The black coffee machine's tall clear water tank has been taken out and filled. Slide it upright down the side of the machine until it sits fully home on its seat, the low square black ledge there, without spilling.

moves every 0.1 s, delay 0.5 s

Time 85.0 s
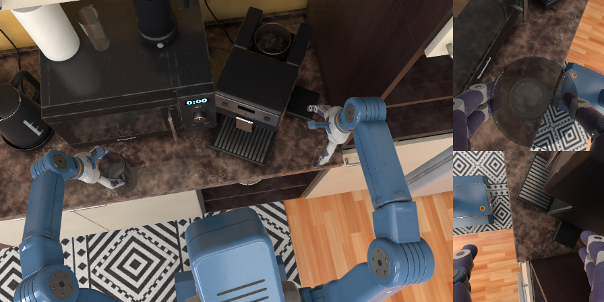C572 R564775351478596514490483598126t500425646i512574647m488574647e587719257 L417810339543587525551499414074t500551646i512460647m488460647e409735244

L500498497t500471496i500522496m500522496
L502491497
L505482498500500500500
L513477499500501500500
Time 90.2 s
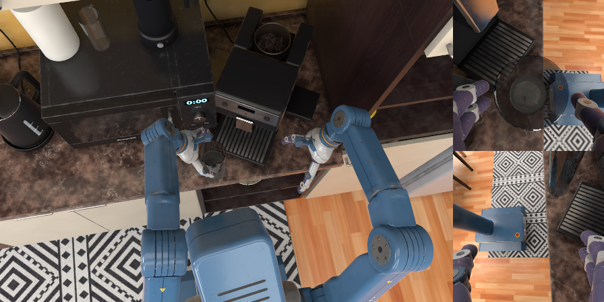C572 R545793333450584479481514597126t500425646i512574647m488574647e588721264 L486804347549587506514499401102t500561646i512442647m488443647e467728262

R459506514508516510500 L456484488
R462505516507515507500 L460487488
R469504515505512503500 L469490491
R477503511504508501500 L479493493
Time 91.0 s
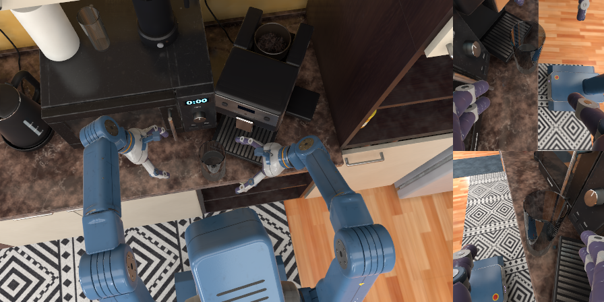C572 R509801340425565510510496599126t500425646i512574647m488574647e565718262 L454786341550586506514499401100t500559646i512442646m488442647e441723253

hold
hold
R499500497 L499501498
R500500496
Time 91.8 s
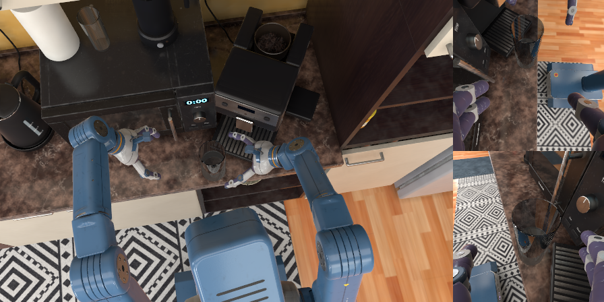C572 R506801342425564514513494599126t500425646i512574647m488574647e560719262 L452785340550587506514499401100t500559646i512442646m488442647e439724253

R493504511t500512500i500488500m500488500
R486510513t500512500i500489500m500489500
R480516510t500510499i500490499m500490499
R475520506t500507500i500489500m500489500
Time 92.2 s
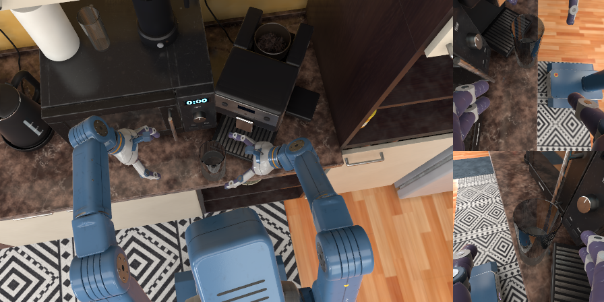C572 R506801341425564514513494599126t500425646i512574647m488574647e560718261 L452785340550587506514499401100t500559646i512442646m488442647e439724253

R474521502t500505500i500489500m500489500
R478518500t500505500i500488500m500488500
R485513499t500506500i500489500m500489500
R492507498t500508500i500489500m500489500
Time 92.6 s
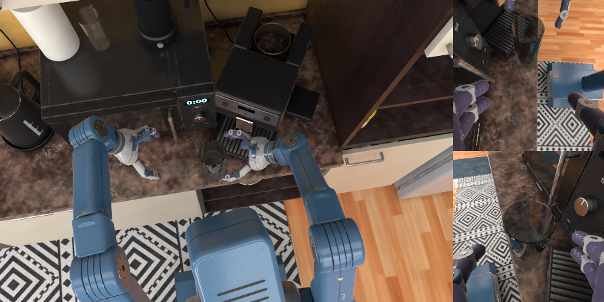C572 R501805346425565514513494599105t500438646i512560647m488560647e554721267 L452785340549587506514499401100t500559646i512442646m488442647e439724253

Rt500509500i500495500m500495500
Rt500509500i500495500m500495500
Rt500505500i500501500m500499500
Rt500506500i500492499m500492499
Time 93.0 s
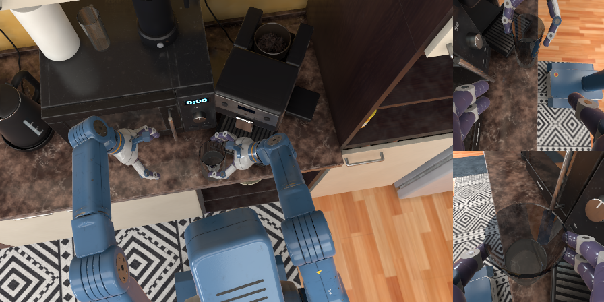C572 R492812348425565514513494599084t500445646i512546647m488546647e543726270 L451785340550587506514499401100t500559646i512442646m488442647e439724253

Rt500516499i500484498m500485498
Rt500524497i500478496m500478496
Ri500480497m500480497
R500500497t500528495i500477496m500478496
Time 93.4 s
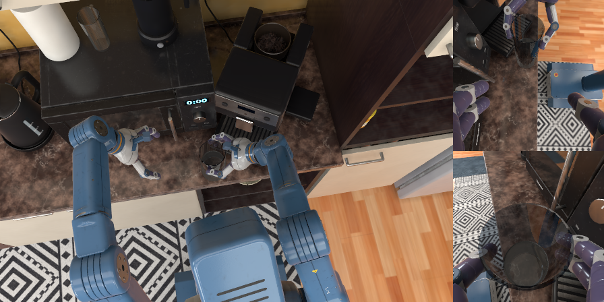C572 R492813348425564514513494599073t500452646i512543647m488542647e542727270 L452785340550587506514499401100t500559646i512442646m488442647e439724253

hold
R500495497t500527496
R500486497
R504481494500498500500
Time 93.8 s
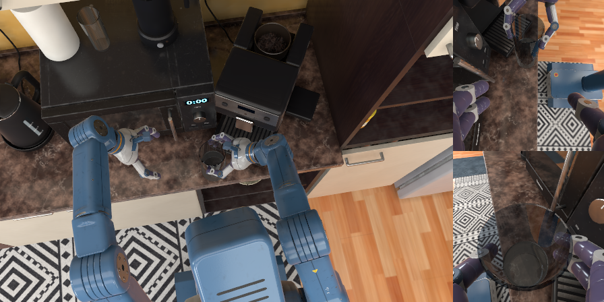C572 R492813348425564514513494599070t500452646i512540646m488539646e542727270 L452785340550587506514499401100t500559646i512442646m488442647e439724253

R511484488500494500500
R522487481500490500500
R534489476500486500500
R542487475500486500500
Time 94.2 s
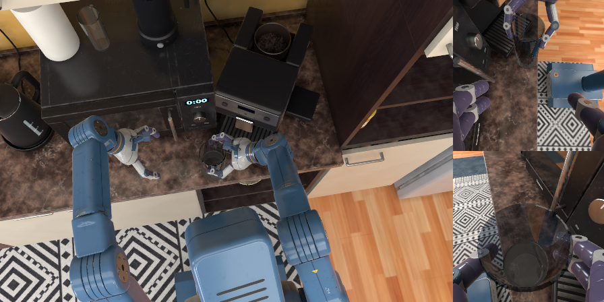C572 R492811348425565514513494599070t500453645i512540646m488539646e542726269 L452785341550587506514499401100t500559646i512442646m488442647e439724253

R547483476500488500500
R550480480500490500500
R551479486500492500500
R554481493500494499500
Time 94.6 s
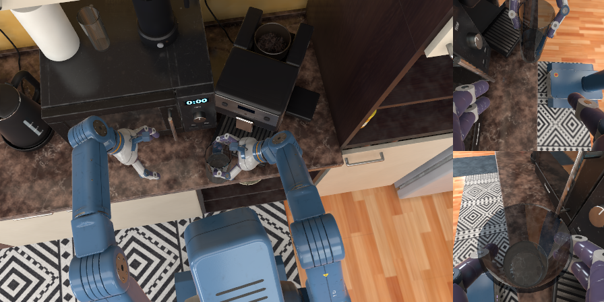C572 R500805342424565505501494600070t500453645i512540646m488539646e553722268 L451785340550587506514499401100t500559646i512442646m488442647e439724253

R556485502500497499500
R556492510500500499500
R555498516499504499500
R550504521499509499500
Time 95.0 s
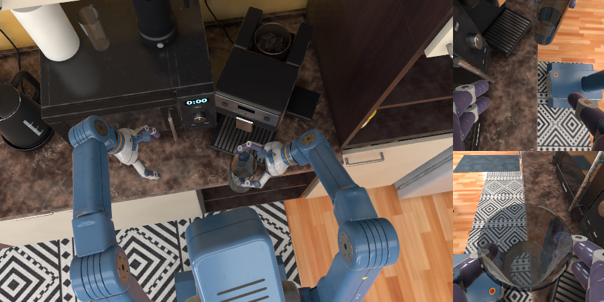C572 R519798334423564494486493599070t500453645i512540646m488539646e580720265 L452785340550587506514499401100t500559646i512442646m488442647e439724253

R544509526500513499500
R536511528500517499500
R528511527500519499500
R521509526500521499500
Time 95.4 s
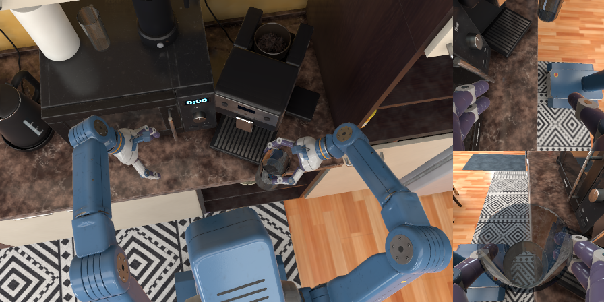C572 R541795338423564493485494599070t500453645i512540646m488539646e605728264 L452785340550587506514499401100t500559646i512442646m488442647e439724253

R516507524500521499500
R514504522500521499500
R513502521500521499500
R512499520500520499500
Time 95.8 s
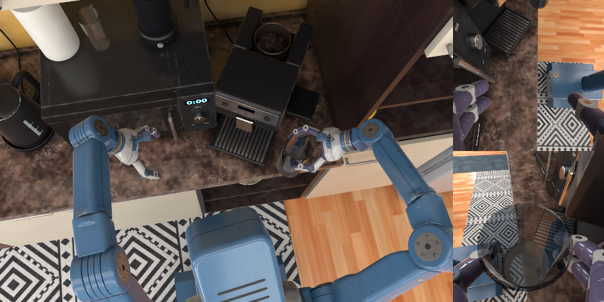C572 R555799350423564508506494600070t500453645i512540646m488539646e617737265 L452785340550587506514499401100t500559646i512442646m488442647e439724253

R511497518500520500500
R510495517500520500500
R510492516500520499500
R510489517500520499500
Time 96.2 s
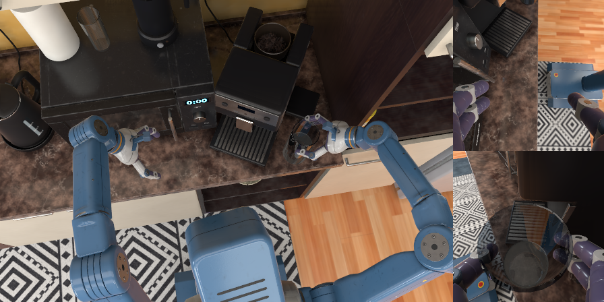C572 R560801362429564529534494594070t500453645i512540646m488539646e620739264 L452785340550587506514499401100t500559646i512442646m488442647e439724253

R511486518500520500500
R511483519500520500500
R512479522500520500500
R511477525500519499500
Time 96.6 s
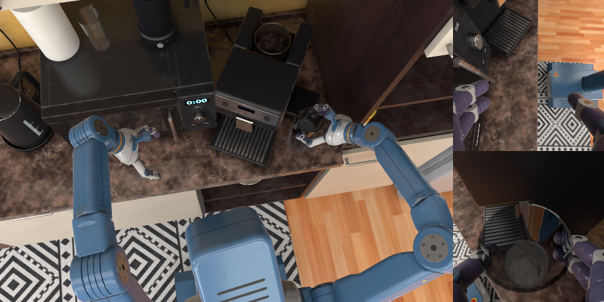C572 R564799373442565549560494579070t500453645i512540646m488539646e618737264 L452785340549587506514499401100t500559646i512442646m488442647e439724253

R510477528500517500500
R509481524501514500500
R508486517501510500500
R507490510501506500500
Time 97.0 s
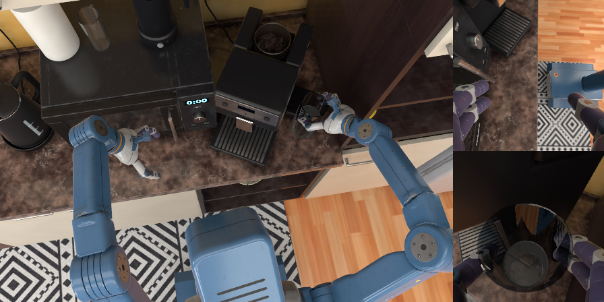C572 R567794382455565561578494563070t500453645i512540646m488539646e610732265 L452785340549587506514499401100t500559646i512442646m488442647e439724253

hold
R502498497500501500500
hold
hold
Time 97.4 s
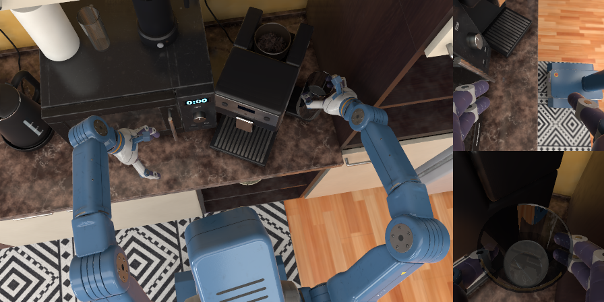C572 R571786394468565569588494546070t500453645i512540646m488539646e600728270 L451785341550587506514499401100t500559646i512442646m488442647e439724253

R502502505
R501505513499501500500
R500511519
R498516519
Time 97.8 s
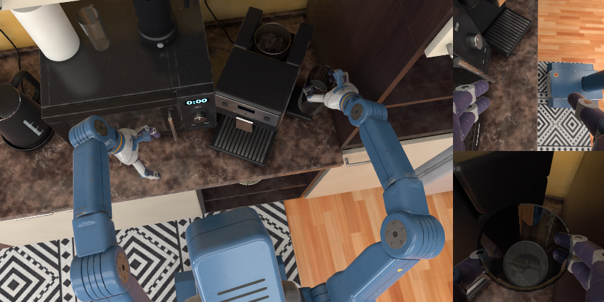C572 R571785395469565570589494545070t500453645i512540646m488539646e599728271 L452785340549587506514499401100t500559646i512442646m488442647e439724253

R499523512
R501526504
R503525498
R503521496
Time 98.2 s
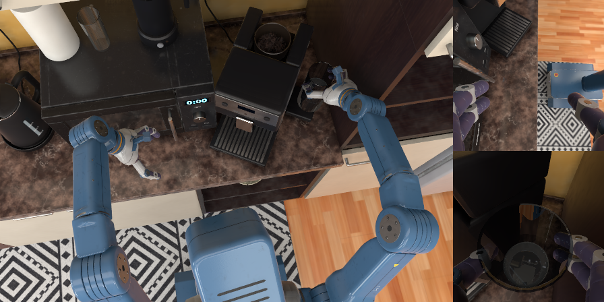C572 R571788401470565569589495544070t500453645i512540646m488539646e595730276 L452785340549587506514499401100t500559646i512442646m488442647e439724253

R502517496
R501513496
R501509496
R502507496
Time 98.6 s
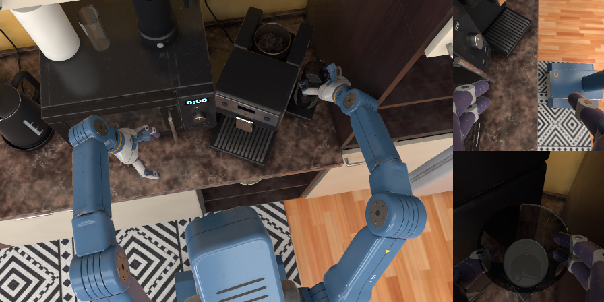C572 R570798405470565569589494544070t500453645i512540646m488539646e594734283 L452785341550587506514499401100t500559646i512442646m488442647e439724253

hold
hold
hold
hold
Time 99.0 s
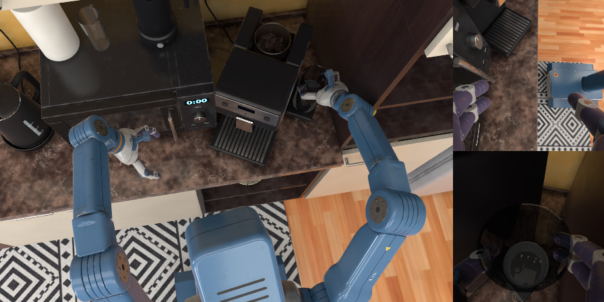C572 R570805405470565569589495544070t500453645i512540646m488539646e595736284 L452785341550587506514499401100t500559646i512442646m488442647e439724253

R501501497t500514499i500488499m500489499
Rt500501500i500500501m500500501
R502500497t500498500i500502500m500502500
Rt500496500i500504500m500504500
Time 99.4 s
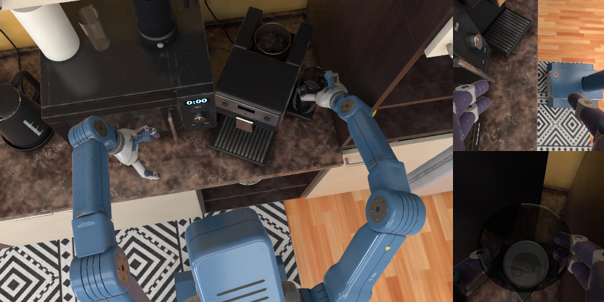C572 R570805405470565570590494544070t500453645i512540646m488539646e595736285 L452785340550587506514499401100t500559646i512442646m488442647e439724253

R501500497t500492500i500511499m500512499
R500499496t500492500
R502492493t500498500i500507500m500507500
R504483490t500502500
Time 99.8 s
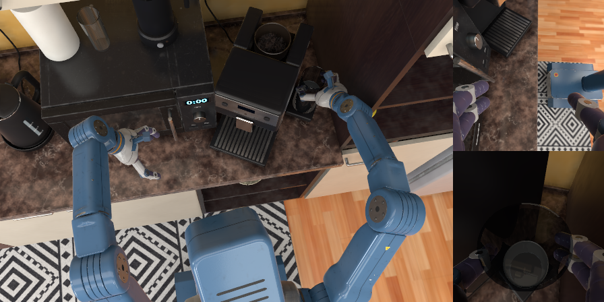C572 R570805405470565570589494544073t500451645i512542647m488541647e595736285 L452785340550587506514499401100t500559646i512442646m488442647e439724253

R506471485
R507462481
R507456479
R506456480
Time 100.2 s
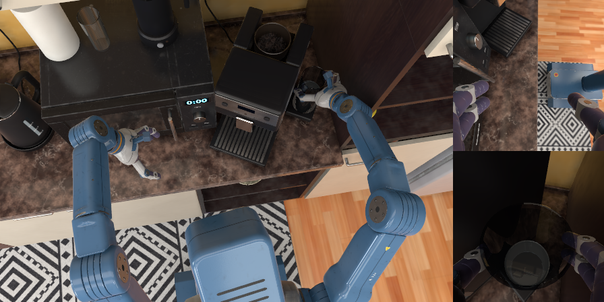C572 R570804404470565569589494544090t500444646i512552646m488552646e595735284 L452785340550587506514499401100t500559646i512442646m488442647e439724253

R505457483
R504462487
R503471490
R503480492
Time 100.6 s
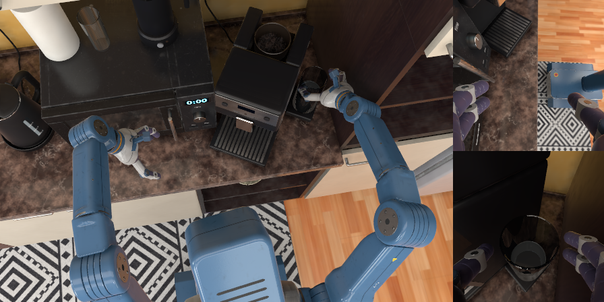C572 R572790398469565570589494544089t500446645i512553647m488552647e598730275 L452785340550587506514499401100t500559646i512442646m488442647e439724253

R502490494
hold
hold
hold
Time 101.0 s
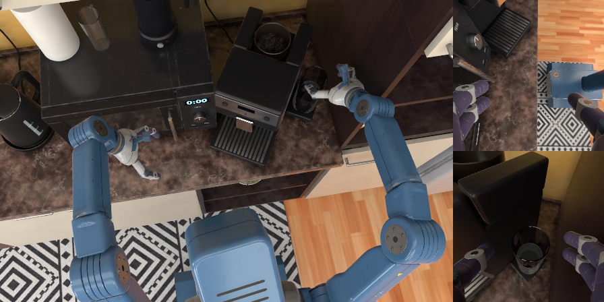C572 R573774393470565570590494544089t500446645i512553647m488552647e598726267 L452785340550587506514499401100t500559646i512442646m488442647e439724253

hold
hold
R504502497
hold
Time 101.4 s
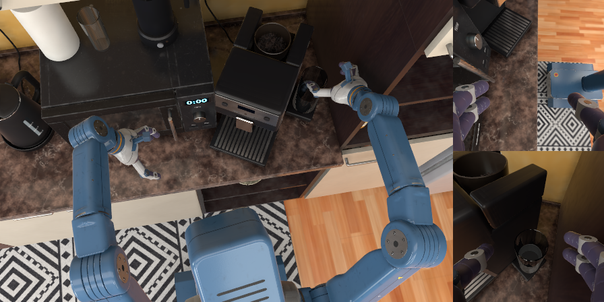C572 R573771393470565569589494544089t500447645i512553647m488552647e598726266 L452785340550587506514499401100t500559646i512442646m488442647e439724253

hold
hold
hold
hold
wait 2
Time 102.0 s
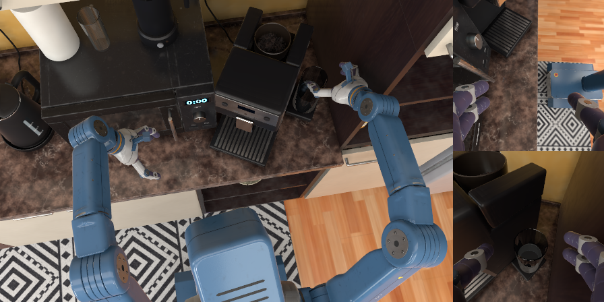C572 R573772393470565569589495544089t500447645i512553647m488552647e598726266 L452785340550587506514499401100t500559646i512442646m488442647e439724253

hold
hold
hold
hold
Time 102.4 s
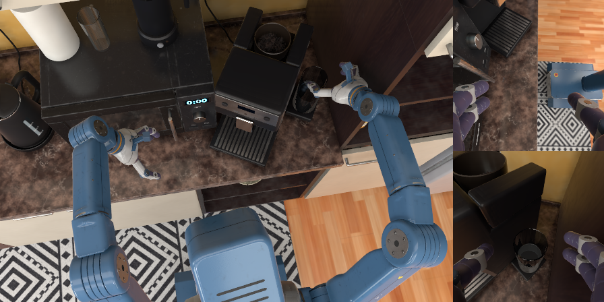C572 R573772393470565569589494544089t500447645i512553647m488552647e598726266 L452785340550587506514499401100t500559646i512442646m488442647e439724253

hold
hold
hold
hold
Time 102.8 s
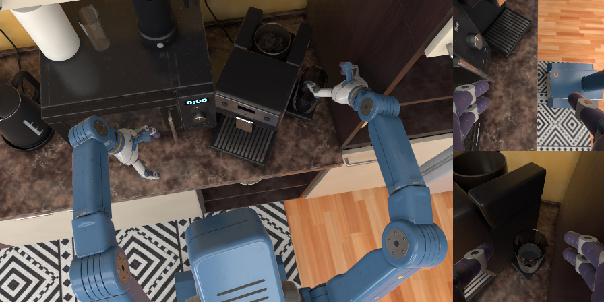C572 R573772393470565569589494544089t500447645i512553647m488552647e598726266 L452785340550587506514499401100t500559646i512442646m488442647e439724253

done
